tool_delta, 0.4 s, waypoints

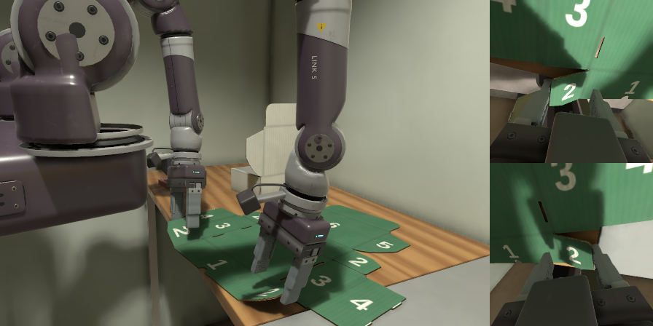R 49 283 487, -25 97 9, 57 22 -79, 63. L -131 282 725, 0 96 -27, 60 -21 -77, 63. Base. Camera 323, 0 20 98, 100 -1 0

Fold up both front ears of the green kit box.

R496438482509500499481 L497560481492500500481
